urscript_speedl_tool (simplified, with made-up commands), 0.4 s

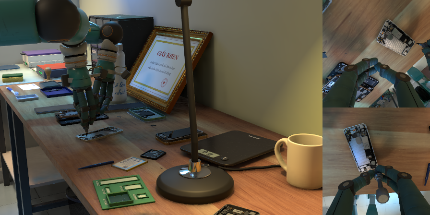R -216 328 1175, 10 99 -4, 50 -8 -86, 3, tips 0 -10 145, 12 8 146, -12 12 145. L -202 335 1324, -20 95 -24, -33 -29 -90, 0, tips 0 4 145, 12 -4 146, -12 -5 146. Base. Camera 391, -1 25 97, 100 2 0

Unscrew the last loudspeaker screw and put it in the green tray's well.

right: speedl(in_tool([0.000, 0.000, 0.006, 0.00, 0.00, 0.00]), a=5)
right: rq_move(255)
right: set_thumb([0.000, 0.000, 0.000])
right: set_index([0.000, 0.000, 0.000])
right: set_middle([0.000, 0.000, 0.000])
left: speedl(in_tool([0.000, 0.000, 0.000, 0.00, 0.00, 0.00]), a=5)
left: rq_move(255)
left: set_thumb([0.000, 0.000, 0.000])
left: set_index([0.000, 0.000, 0.000])
left: set_middle([0.000, 0.000, 0.000])
set_base([0.000, 0.000, 0.000])
